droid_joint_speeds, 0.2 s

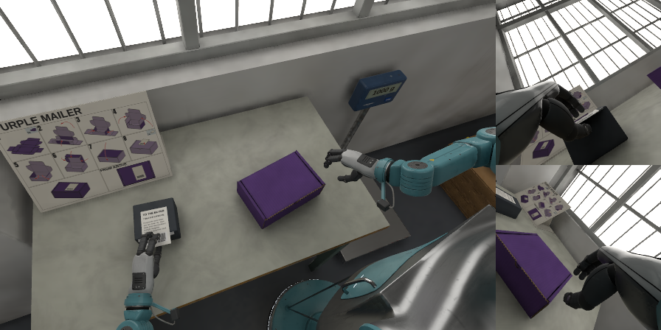R joints 48 52 -77 143 -1 -77 73, 401 -127 168, 33 9 -94, 91 25 34, 40, tips 15 20 124, 21 74 126, 4 74 125. L joints 9 28 20 62 126 -61 -98, 501 408 81, 68 -48 -55, -55 18 -82, 26, tips 15 -27 125, 21 -67 126, 4 -67 125. Torso joints 350. Base. Camera 195 343 881, 42 -31 -85, -53 -85 5

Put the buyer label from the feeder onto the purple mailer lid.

[0.00, 0.00, 0.00, 0.00, 0.00, 0.00, 0.00, 0.59, 0.000, 0.000, 0.000, 0.000, 0.000, 0.000, 0.000, 0.000, 0.000, 0.15, -0.02, -0.06, -0.12, -0.05, 0.02, -0.02, 0.78, 0.003, -0.023, 0.000, 0.001, 0.019, 0.000, 0.000, 0.015, 0.000, 0.000, 0.000, 0.000, 0.00]
